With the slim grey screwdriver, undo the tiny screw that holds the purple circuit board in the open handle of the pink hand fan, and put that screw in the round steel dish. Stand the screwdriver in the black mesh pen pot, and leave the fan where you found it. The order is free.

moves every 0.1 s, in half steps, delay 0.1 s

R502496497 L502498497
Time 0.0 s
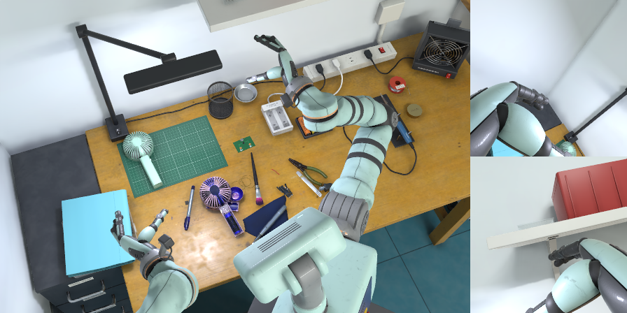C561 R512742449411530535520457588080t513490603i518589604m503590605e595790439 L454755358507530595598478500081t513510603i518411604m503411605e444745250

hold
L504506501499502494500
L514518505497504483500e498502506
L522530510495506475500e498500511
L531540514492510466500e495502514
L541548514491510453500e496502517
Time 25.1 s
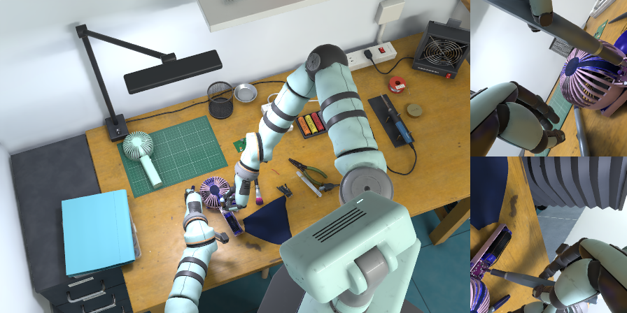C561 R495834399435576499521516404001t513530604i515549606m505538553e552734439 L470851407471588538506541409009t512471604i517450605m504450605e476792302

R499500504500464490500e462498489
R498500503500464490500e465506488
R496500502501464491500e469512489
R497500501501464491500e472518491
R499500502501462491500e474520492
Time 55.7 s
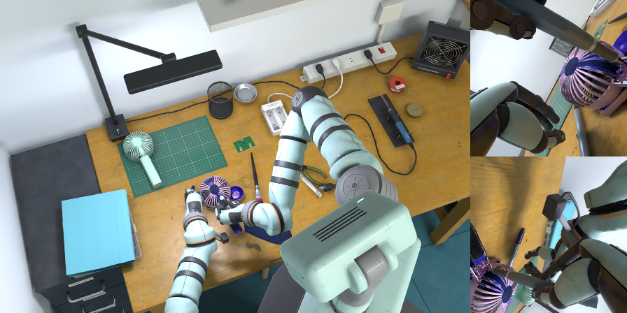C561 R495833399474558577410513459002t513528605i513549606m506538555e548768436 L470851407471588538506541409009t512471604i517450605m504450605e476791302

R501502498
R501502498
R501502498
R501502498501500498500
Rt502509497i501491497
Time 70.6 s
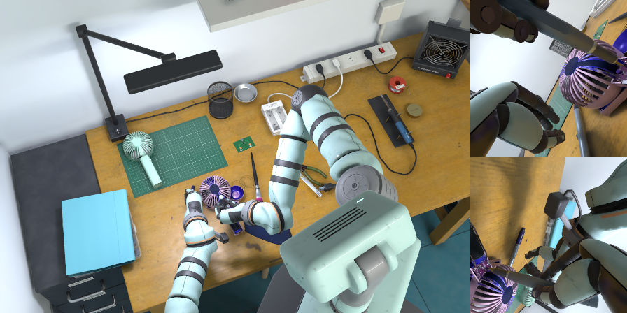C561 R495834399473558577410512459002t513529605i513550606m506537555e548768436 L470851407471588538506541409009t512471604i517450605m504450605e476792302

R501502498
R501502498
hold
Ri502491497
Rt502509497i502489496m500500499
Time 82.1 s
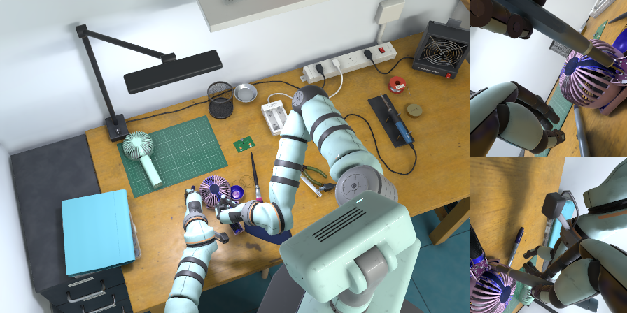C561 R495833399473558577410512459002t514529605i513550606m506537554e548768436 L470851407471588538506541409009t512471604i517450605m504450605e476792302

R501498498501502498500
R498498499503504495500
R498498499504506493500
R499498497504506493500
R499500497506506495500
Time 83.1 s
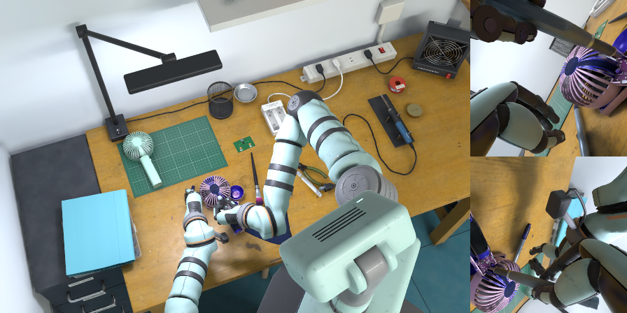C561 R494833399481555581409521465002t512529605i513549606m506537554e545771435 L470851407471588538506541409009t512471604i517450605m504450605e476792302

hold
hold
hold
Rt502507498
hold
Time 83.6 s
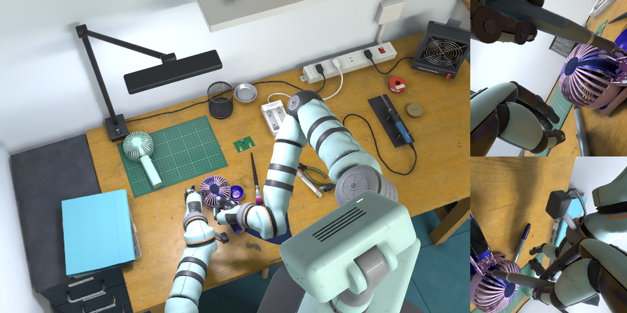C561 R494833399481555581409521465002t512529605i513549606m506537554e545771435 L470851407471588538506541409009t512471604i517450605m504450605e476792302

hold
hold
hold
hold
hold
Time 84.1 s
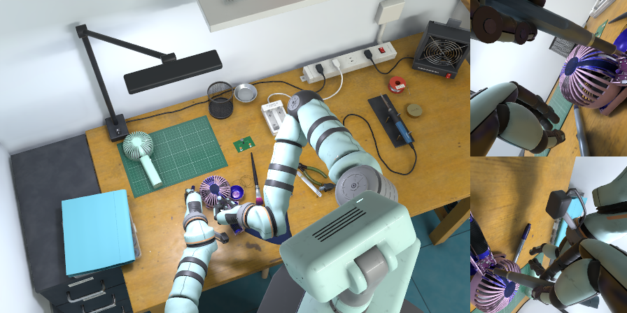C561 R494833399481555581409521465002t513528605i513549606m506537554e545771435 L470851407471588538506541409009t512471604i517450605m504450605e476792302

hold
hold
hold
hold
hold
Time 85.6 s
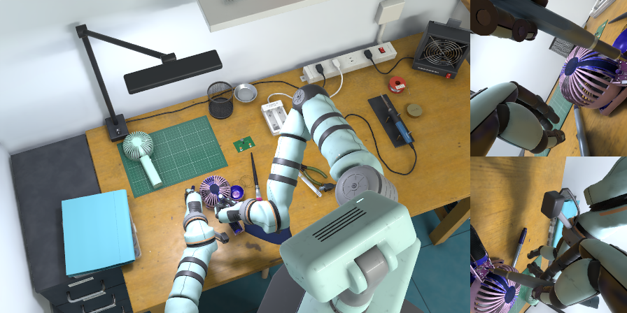C561 R495833399477561575409514461002t513528605i513549606m506537554e548767437 L470851407471588538506541409009t512471604i517450605m504450605e476792302

hold
hold
hold
hold
hold
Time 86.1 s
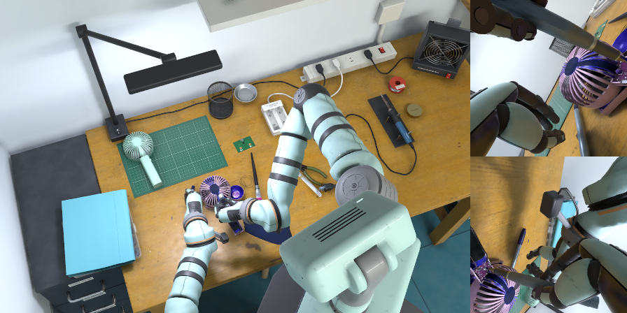C561 R495833399476562575409513460002t513528605i513549606m506537554e549767437 L470851407471588538506541409009t512471604i517450605m504450605e476792302

hold
hold
hold
hold
hold
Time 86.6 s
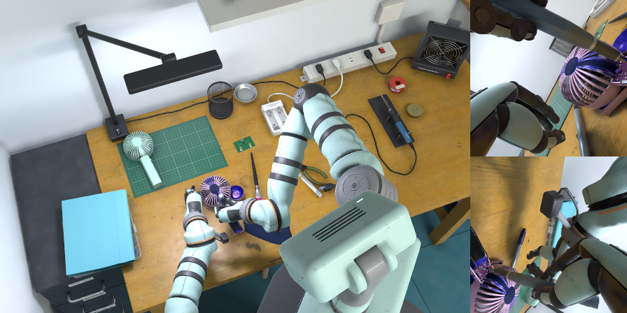C561 R495833399476562575409514460002t513528605i513549606m506537554e549767437 L470851407471588538506541409009t512471604i517450605m504450605e476792302

hold
hold
hold
hold
hold
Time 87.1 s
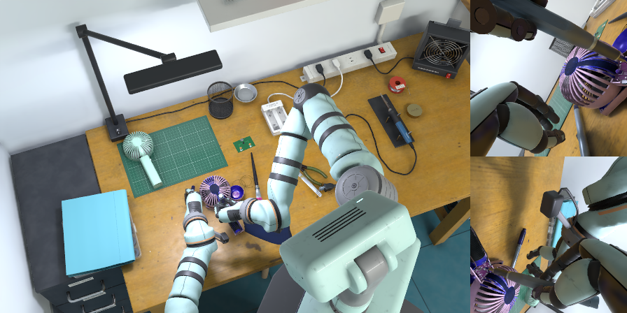C561 R495833399476562575409514460002t513528605i513549606m506537554e549767437 L470851407471588538506541409009t512471604i517450605m504450605e476792302

hold
hold
hold
hold
R501496498503498502500
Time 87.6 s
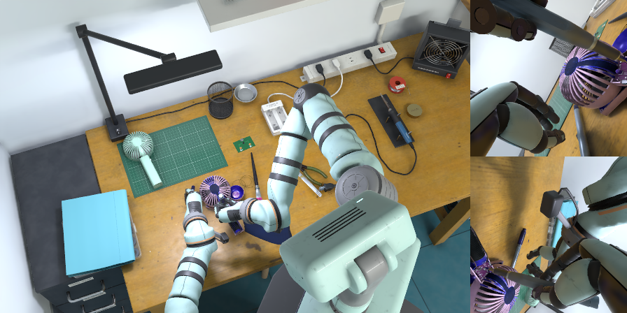C561 R495833399476562575409514460002t513528605i513549606m506537554e549767437 L470851407471588538506541409009t512471604i517450605m504450605e476792302

R502498497504498505500
R504498498504498505500
R503498499505498503500
R501498498503498502500
hold
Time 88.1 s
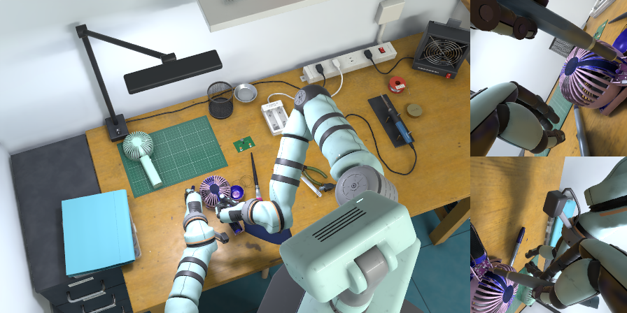C561 R495833400473559576410512459002t513528605i513549606m506537554e549768437 L470851407471588538506541409009t512471604i517450605m504450605e476792302

hold
hold
hold
hold
hold
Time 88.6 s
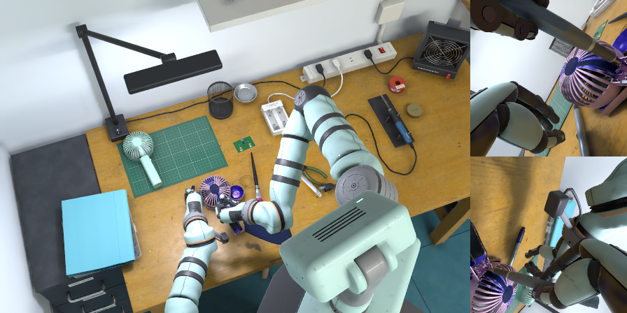C561 R495833400473558577410512459002t513528605i513549606m506537554e549768437 L470851407471588538506541409009t512471604i517450605m504450605e476792302

hold
hold
hold
hold
hold
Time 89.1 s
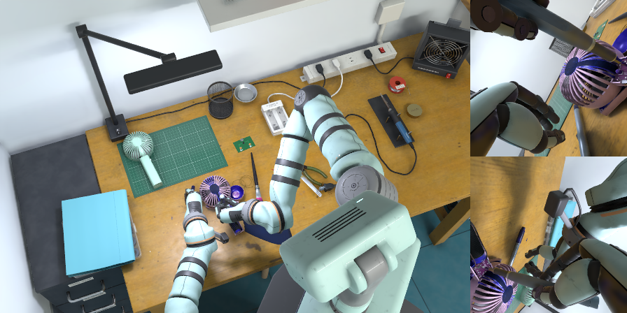C561 R495833400473558577410512459002t513528605i513549606m506537554e549768437 L470851407471588538506541409009t512471604i517450605m504450605e476792302

hold
hold
Rt500508497i501493498
hold
hold
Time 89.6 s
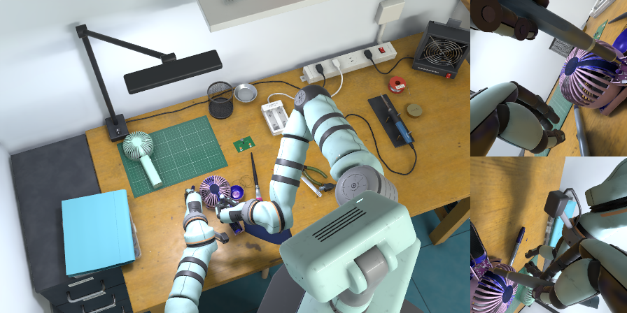C561 R495833400473558577410512459002t513528605i513549606m506537554e549768437 L470851407471588538506541409009t512471604i517450605m504450605e476792302

hold
hold
hold
hold
hold
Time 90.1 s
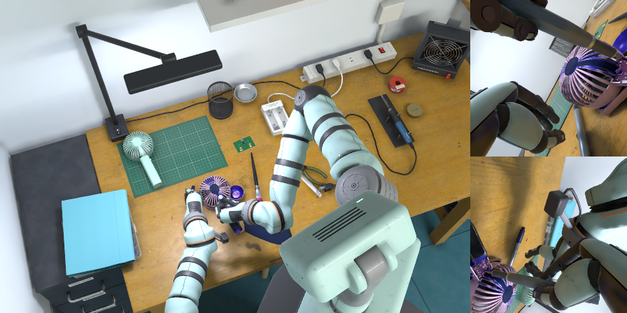C561 R495833400473558577410512459002t512529604i513550606m506537554e549768437 L470851407471588538506541409009t512471604i517450605m504450605e476792302

R501498496502500501500
R501500496
R501500496
R501502498
R501502498e492498497
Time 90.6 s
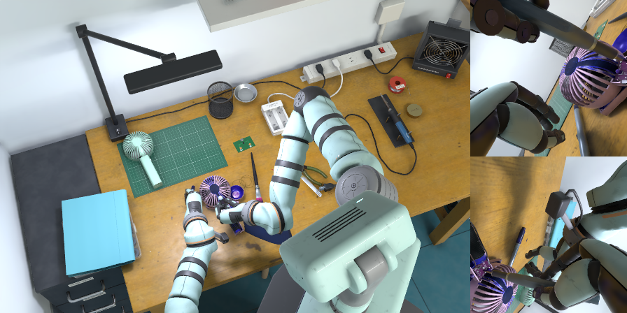C561 R495834399472558577410512459002t512529604i513550606m506537554e549769436 L470851407471588538506541409009t512471604i517450605m504450605e476792302

R501502498
hold
hold
hold
R502492497
R501490496
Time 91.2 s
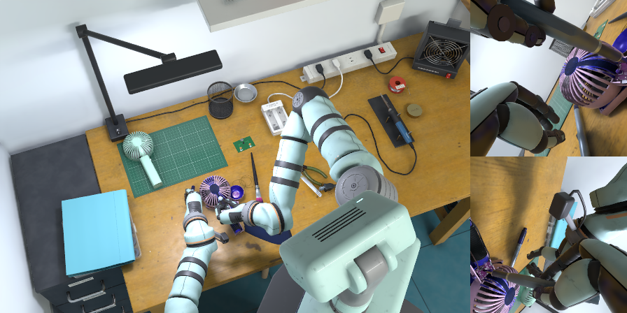C561 R495835400472558577410512459002t512529604i513550606m506537554e548769436 L470851407471588538506541409009t512471604i517450605m504450605e476792302

R501488496
R501488496
hold
hold
hold
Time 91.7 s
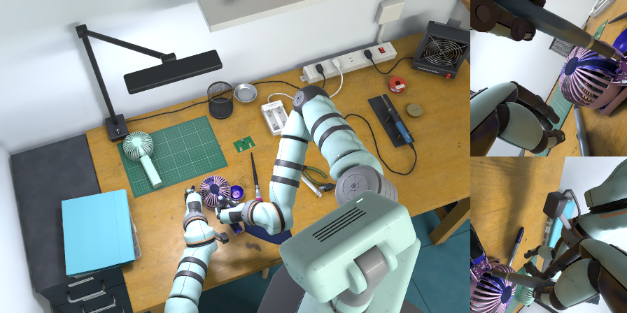C561 R495833399472558577410512459002t512529604i513550606m506537554e549768437 L470851407471588538506541409009t512471604i517450605m504450605e476792302

R501498498499500502500t501507499
R501498498498498503500
R503498499497496505500
R503498499497496505500
hold
hold
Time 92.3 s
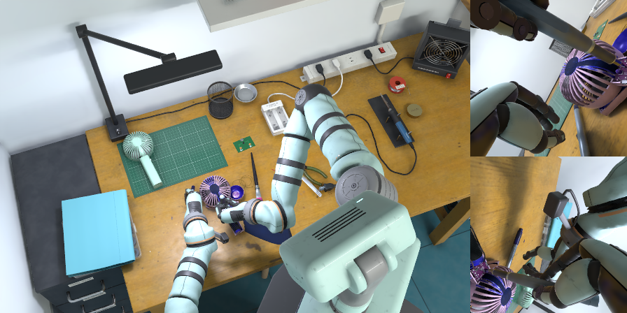C561 R495834400469558575410508456002t512529605i513550606m506537554e550767437 L470851407471588538506541409009t512471604i517450605m504450605e476792302

hold
R501496496499502497500
R501496496501502496500
Rt502508498
R501496498
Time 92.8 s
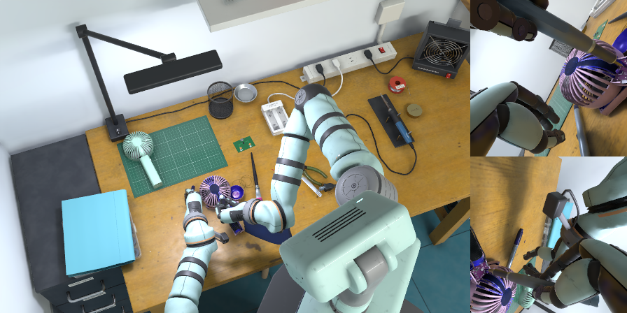C561 R495833399470559575410509457002t512529605i513550606m506537554e550767437 L470851407471588538506541409009t512471604i517450605m504450605e476792302

hold
hold
R501498498501502498500
R501498498502504497500
R499496497505504496500
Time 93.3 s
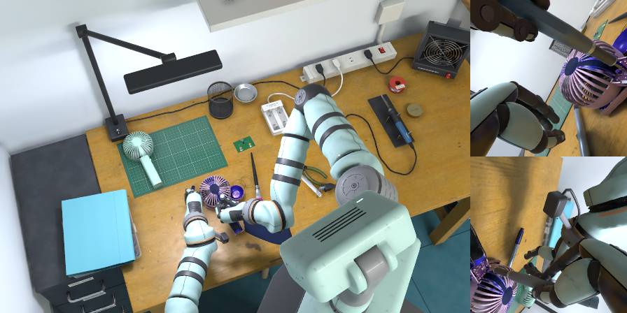C561 R495834400472559576410510458002t513529605i513550606m506537554e549767437 L470851407471588538506541409009t512471604i517450605m504450605e476792302

R501496496505502496500
hold
hold
R501496498
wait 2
R499498497
R499500497501502498500
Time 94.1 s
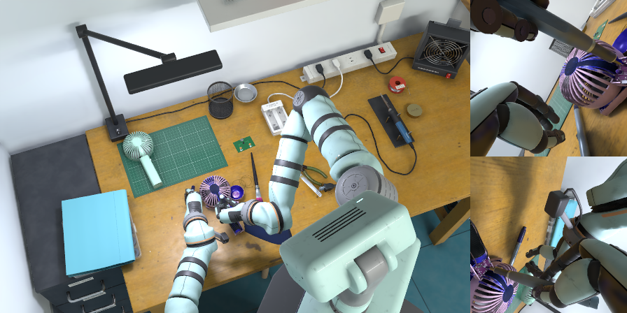C561 R495833400474558577410513459002t513529605i513550606m506537554e549768436 L470851407471588538506541409009t512471604i517450605m504450605e476792302

R501500498
R501502498
R501502498
R503502499
R503502499t501508497
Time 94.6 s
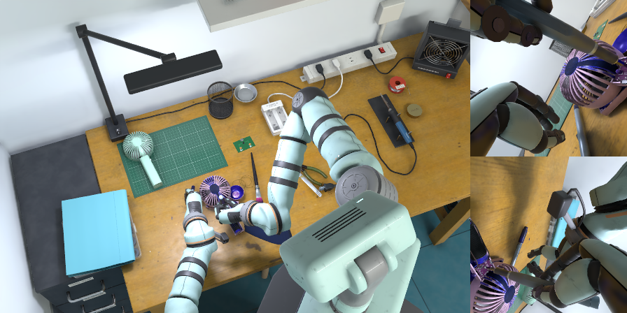C561 R495834400475558578409514460002t512529605i513550606m506537554e548769436 L470851407471588538506541409009t512471604i517450605m504450605e476792302

Rt501510497i501490497
Rt502511496i502489496m500500499
Rt502512496i502487496
Rt502513495i502486495
Rt503515495i503485495m500501499
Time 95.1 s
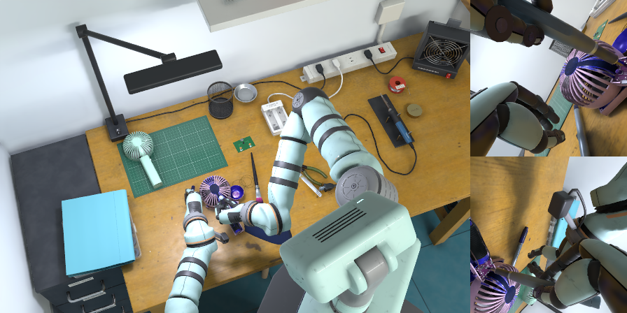C561 R495835400475558578409514460001t512529604i513549606m506537554e548769436 L470851407471588538506541409009t512471604i517450605m504450605e476792302

Ri503485494
hold
Rt502514495
hold
hold
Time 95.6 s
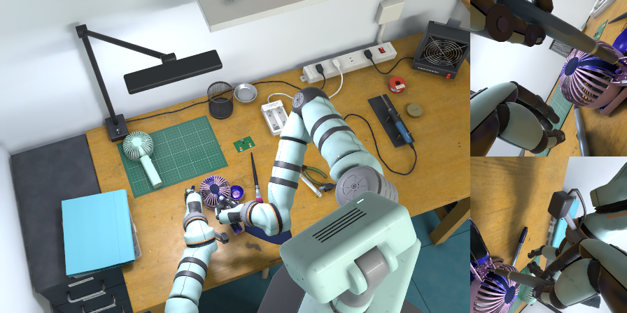C561 R495835400475558578409514460001t512529604i514549606m506538553e548769436 L470851407471588538506541409009t512471604i517450605m504450605e476792302

hold
hold
R503500499501492498500
R502500501499484497500
R503500502499474494500e502454511
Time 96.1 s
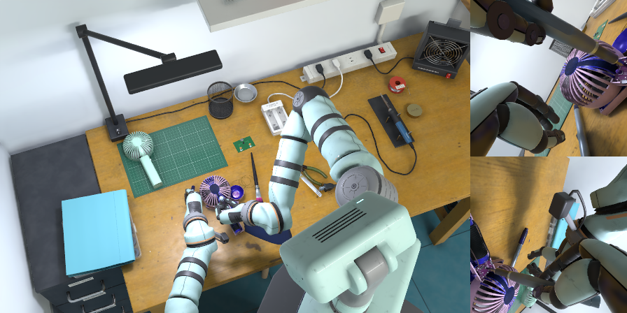C561 R495835400472558577411515456001t512529604i514549606m506538553e548769436 L470851407471588538506541409009t512471604i517450605m504450605e476792302

R506498502500468493500
R506498502500464490500
R503500502500464490500
R503500502498464492500t503515495i501486495
R505498503498462492500
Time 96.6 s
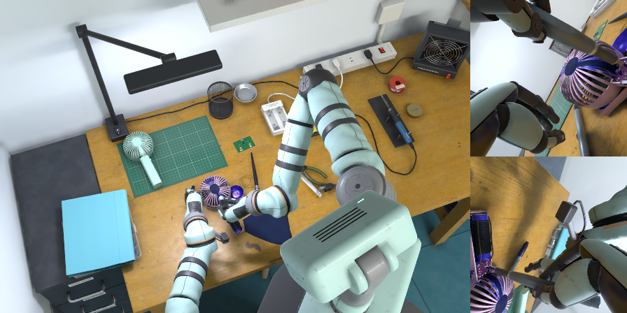C561 R495835400454561565430519431001t512529604i514549606m506538553e551756440 L470851407471588538506541409009t512471604i517450605m504450605e477791302

R504498505500462490500e511450505
R502498504500464490500
R503498502500464490500
R503498502500464490500e522476503
R502498504498464492500
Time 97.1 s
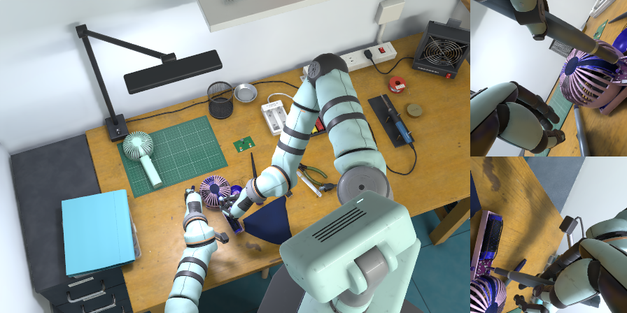C561 R495834400439566545460523411001t513530604i513550606m506538553e555744441 L470851407471588538506541409009t512471604i517450605m504450605e476792302

R502498504498464492500
R501498503498462492500
R501498503498462492500
R501500503500464490500
R499498504500464490500
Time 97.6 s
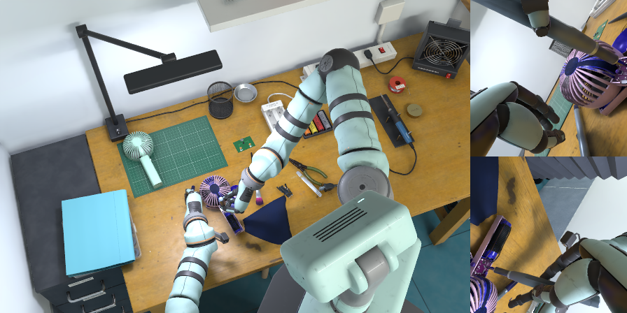C561 R495834400433571521494524403001t513530604i513550606m506538553e561740442 L470851407471588538506541409009t512471604i517450605m504450605e477792302

R501498503498464492500
R502498504500464493500
R499498504500464493500
R498498503500464490500
R499498502500462490500
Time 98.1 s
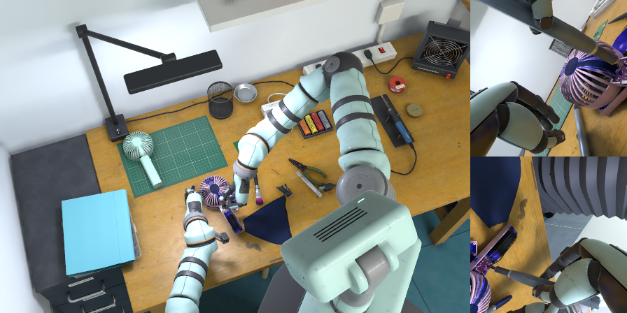C561 R495834401435576498529522407001t513530604i513550606m506538553e563744442 L470851407471588538506541409009t512471604i517450605m504450605e476791302

R499500502500462493500
R499500502500464493500
R499498502500464490500
R498498503500464490500
R496500502500464493500t502513495
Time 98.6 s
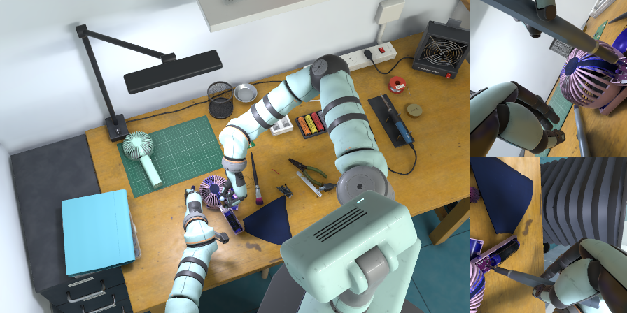C561 R495834401447581476561517423001t513530604i513550606m506538553e556745441 L470851407471588538506541409009t512471604i517450605m504450605e476792302

R497500501500464493500
R497500501501464491500
R497500501501462491500
R497498501500462493500
R497500501498464492500
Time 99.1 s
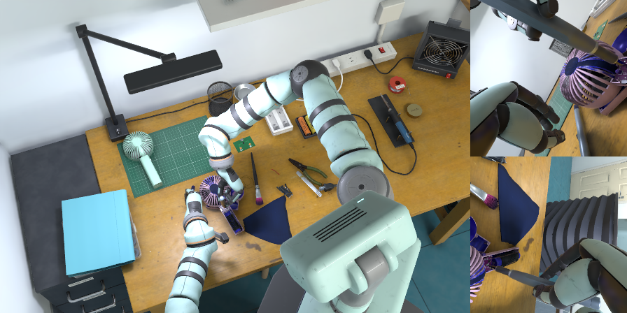C561 R495834401464584459585511448001t513530604i513550606m506538553e545747438 L470851407471588538506541409009t512471604i517450605m504450605e476792302

R497500501501464491500
R498500499501462491500
R497500498500462493500
R496500499500464493500
R496500499501464491500
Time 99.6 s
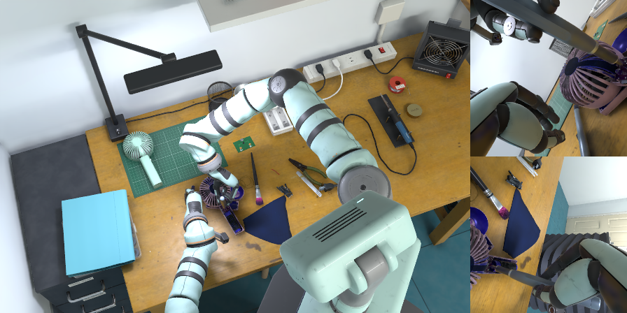C561 R495834401487585449598504480001t513530604i513550606m506538553e533748433 L470851407471588538506541409009t512471604i517450605m504450605e476792302

R497500498501462491500
R497500498500462493500
R498500499500464493500
R498500499500464493500t501513496i503484494
R498500496501462491500
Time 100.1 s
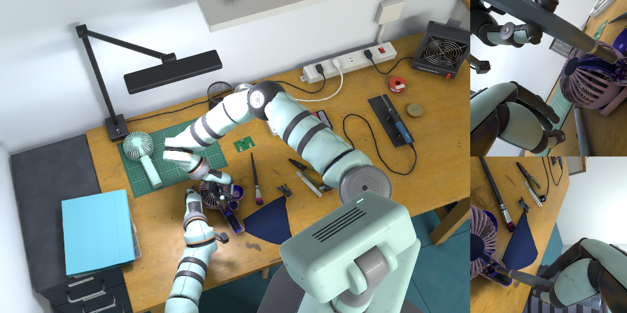C561 R494834401511585448599496514001t513530604i513550606m506538553e521748425 L470851407471588538506541409009t512471604i517450605m504450605e477792302

R498500496501464491500
R498500496501470496500
R499500497501478496500
R501496498501488498500
R501490498
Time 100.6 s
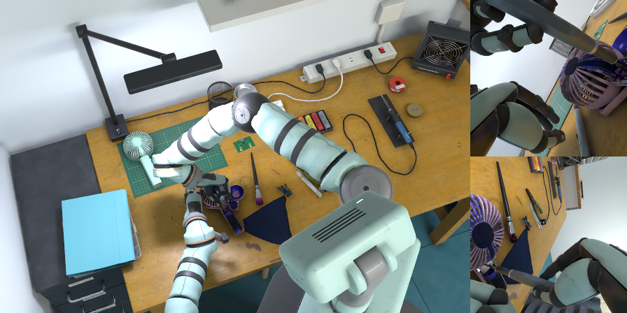C561 R494834401530583453591490540001t513530604i513550606m506538553e512748417 L470851407471588538506541409009t512471604i517450605m504450605e477792302

R501486496
R502482494t500509497i501488496
R502486494t500506498i501492497
Rm500499501
hold
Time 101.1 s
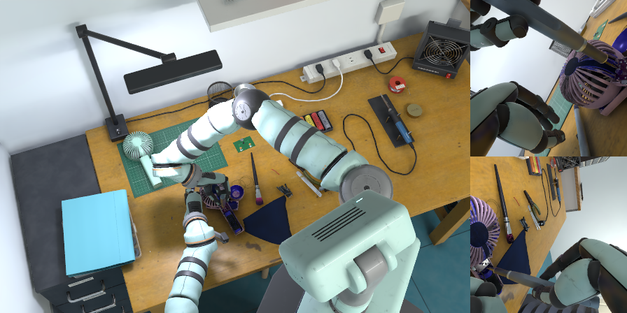C561 R494832401529584454591491541002t513528605i513549606m506538553e512746417 L470851407471588538506541409009t512471604i517450605m504450605e476792302

Rt500508498i501493498
hold
hold
hold
hold
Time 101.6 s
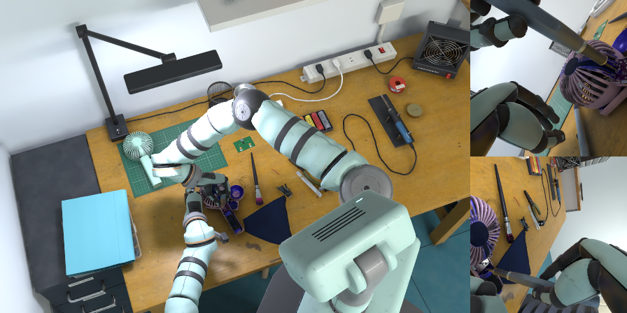C561 R494832401529583454591491541002t512529605i513550606m506537554e512746417 L470851407471588538506541409009t512471604i517450605m504450605e476792302

R504494498501512503500
R504492498501528506500
R506494499500548510500t501508498i501491497m500500501
R510496500500566514500t501509497i501490497
R512496501502572516500t502511497i502489496m500500499
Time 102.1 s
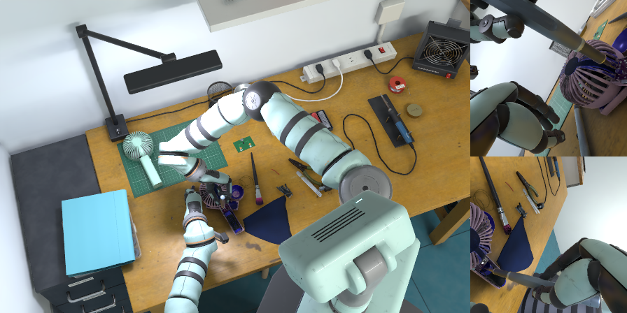C561 R494831400511585449599496514002t512529605i513549606m506537554e518746423 L470851407471588538506541409009t512471604i517450605m504450605e476792302

R511496498502574516500t502512496i502487496e583496556
R509496494500574517500t502513496i503486495
R507496493500574517500t502515495i503485494m500501499
R509496494500574517500
R509496494500574517500
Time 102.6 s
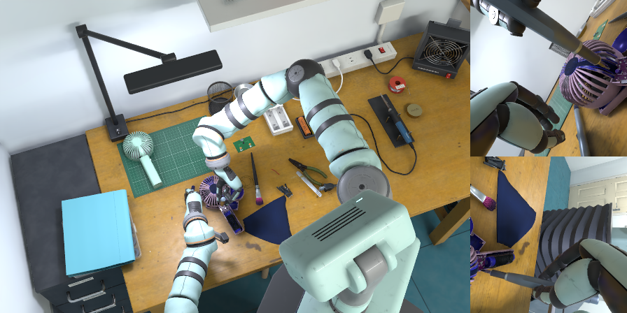C561 R495831400464584460584511447001t512529605i515548606m506538553e542745437 L470851407471588538506541409009t512471604i517450605m504450605e476792302

R507496493502572516500
R506496492503572517500
R506498492502574518500
R505500489502574518500e534480504
R503498485500572517500
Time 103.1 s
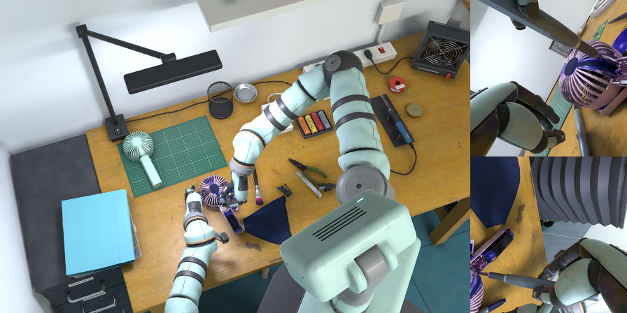C561 R495832400436577500527523406002t512529605i516548606m506538553e563743442 L470851407471588538506541409009t512471604i517450605m504450605e476792302

R500494483498572518500e447456488 Le502500504
R499494487499572519500t504515495e457490492
R501498496506574516500e477534499
R503500495504574515500
R504502493504572515500
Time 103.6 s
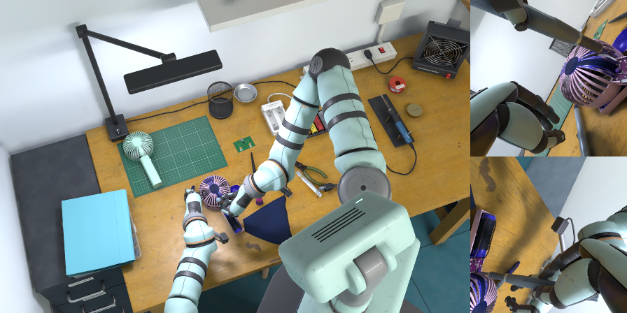C561 R494831399441566546457522413002t512529605i516548606m506538553e556739441 L470851407471588538506541409009t512471604i517450605m504450605e476792302

R501502491504568515500
R497502491504560515500e465588484
R496502492504550512500e472578481
R497502493503540509500t504515495i500486495e482566483
R502500494502528508500
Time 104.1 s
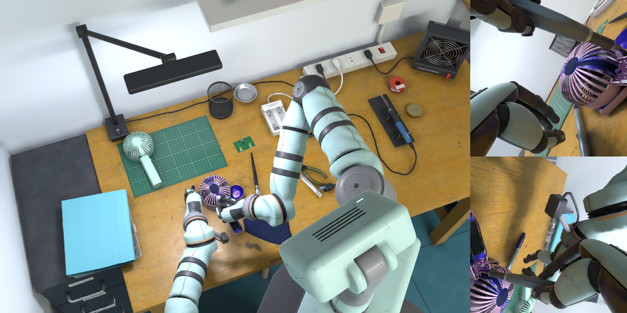C561 R494832399468559574415516451002t513529605i516548606m506538553e548760438 L470851407471588538506541409009t512471604i517450605m504450605e476792302

R501498496501516506500
Rt503513496i502488496
Rt501509497i501493497
R502498497502500501500t500507498i501493498m500499501
Rt499507498
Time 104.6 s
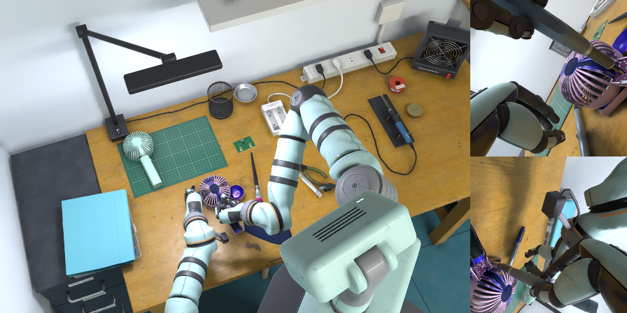C561 R495833399474558578409514460002t516529605i513549606m506538553e547767436 L470851407471588538506541409009t512471604i517450605m504450605e476792302

Rm500499501
R499496497m500500501
hold
hold
hold
